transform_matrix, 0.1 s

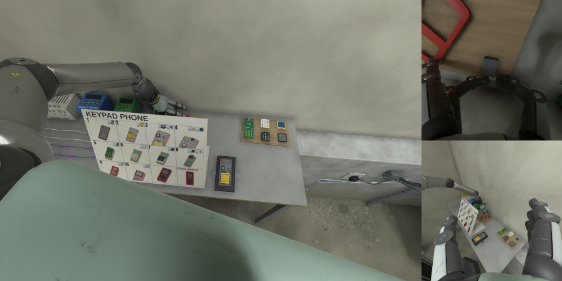R 400 -291 553, 42 90 -15, 91 -42 2, 126, tips 0 -75 145, 23 74 147, 0 74 147, -23 74 147. L 596 416 11, 26 -8 -96, -27 95 -15, 7, tips 0 14 128, 23 -94 136, 0 -11 130, -23 -94 136. Base. Head 19 60. Camera 117 21 753, 47 16 -87, 32 -95 0
right matrix: 0.049 0.908 0.416 0.400 0.144 -0.418 0.897 -0.291 0.988 0.016 -0.151 0.553; gripper: 0.126; thumb: 0.000 -0.075 0.145; index: 0.023 0.074 0.147; middle: 0.000 0.074 0.147; ring: -0.023 0.074 0.147
left matrix: -0.927 -0.268 0.263 0.596 -0.297 0.952 -0.077 0.416 -0.230 -0.150 -0.962 0.011; gripper: 0.007; thumb: 0.000 0.014 0.128; index: 0.023 -0.094 0.136; middle: 0.000 -0.011 0.130; ring: -0.023 -0.094 0.136
base: 0.000 0.000 0.000
head: 0.330 1.046

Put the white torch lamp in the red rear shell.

right matrix: 0.048 0.908 0.416 0.400 0.144 -0.418 0.897 -0.291 0.988 0.017 -0.151 0.553
left matrix: -0.927 -0.268 0.263 0.597 -0.297 0.952 -0.078 0.416 -0.230 -0.151 -0.962 0.018; gripper: 0.004; index: 0.023 -0.094 0.135; middle: 0.000 -0.008 0.129; ring: -0.023 -0.093 0.137
